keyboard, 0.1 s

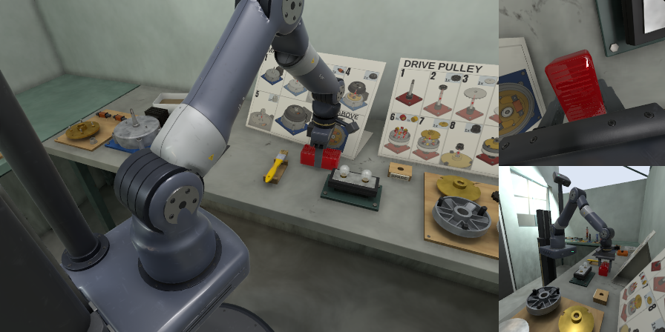R 189 561 753, -1 100 -1, -41 -1 -91, 51. Base. Camera 585, -3 61 79, 100 5 0

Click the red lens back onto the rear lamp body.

> r20 x13
